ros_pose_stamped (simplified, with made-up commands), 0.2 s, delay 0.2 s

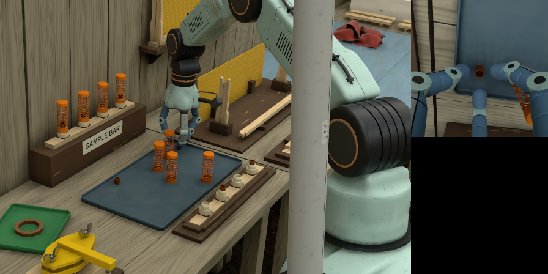R 600 -130 37, 0 0 -100, 2 100 0, 28, tips 0 -21 147, 20 11 147, -19 11 147. Base. Camera -594 898 776, 66 -62 -42, -66 -75 7
pose: {position: {x: 0.6000, y: -0.1302, z: 0.0373}, orientation: {x: 0.008, y: 1.000, z: 0.001, w: 0.002}}
gripper: {position: 0.0278}
thumb: {thumb_x: 0.0000, thumb_y: -0.0211, thumb_z: 0.1465}
index: {index_x: 0.0196, index_y: 0.0113, index_z: 0.1466}
middle: {middle_x: -0.0190, middle_y: 0.0110, middle_z: 0.1469}
base: {forward: 0.0000, left: 0.0000, turn_left: 0.000}

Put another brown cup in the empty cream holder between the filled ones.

pose: {position: {x: 0.6005, y: -0.1299, z: 0.0229}, orientation: {x: 0.008, y: 1.000, z: 0.000, w: 0.003}}
gripper: {position: 0.0132}
thumb: {thumb_x: 0.0000, thumb_y: -0.0136, thumb_z: 0.1465}
index: {index_x: 0.0136, index_y: 0.0073, index_z: 0.1466}
middle: {middle_x: -0.0115, middle_y: 0.0066, middle_z: 0.1469}
base: {forward: -0.0001, left: 0.0001, turn_left: 0.000}
